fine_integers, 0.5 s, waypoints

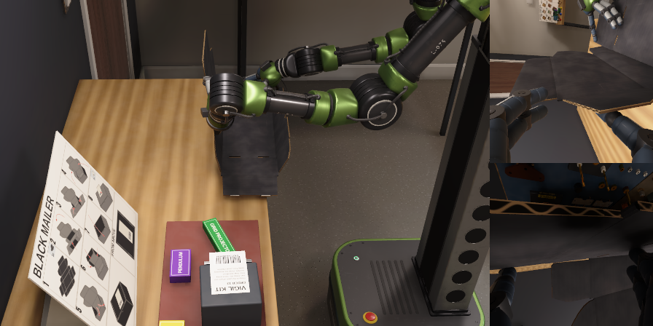R 577 -190 919, 79 37 -49, -39 92 6, 126, tips 0 -76 146, 12 74 146, -12 74 147. L 662 110 1114, 17 -95 -27, -3 27 -96, 54, tips 0 36 145, 12 -35 147, -12 -35 147. Base. Camera 641 1461 1974, -4 -78 -62, -100 4 1
57745,-19035,91862,-3807,20603,3084,12610,0,-7569,14602,1152,7431,14556,-1152,7370,14671,66176,11024,111373,-1901,24100,-18230,5404,0,3569,14542,1151,-3546,14654,-1152,-3546,14654,0,0,0

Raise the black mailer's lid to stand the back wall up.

57655,-19051,90760,-3838,20788,3050,11755,0,-7274,14599,1152,7124,14762,-1151,7361,14675,54100,10812,108607,305,24896,-15731,5270,0,3433,14527,1151,-3577,14658,-1152,-3577,14658,13,-1,-2
